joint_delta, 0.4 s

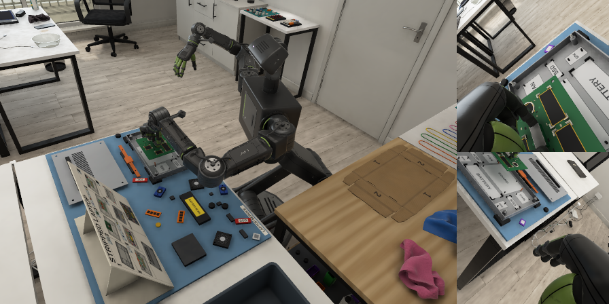R joints 87 107 -60 103 121 -87 -37, 295 -479 212, -1 1 -100, 77 64 0, 96, tips 15 -12 123, 21 106 124, 4 106 125, -13 107 122, -28 104 102. L joints 83 24 -71 89 87 -69 -8, 505 -17 110, 0 0 -100, -34 94 0, 15, tips 15 -27 124, 15 -68 125, 7 -45 63, -10 -43 56, -22 -42 51. Torso joints 256. Base. Camera 520 1072 954, -23 -74 -64, -97 25 7

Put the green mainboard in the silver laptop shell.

R500500501501500500502500 L469434479449453541507486t502478493i503521493m500501500r500501500l501501501 B500500500
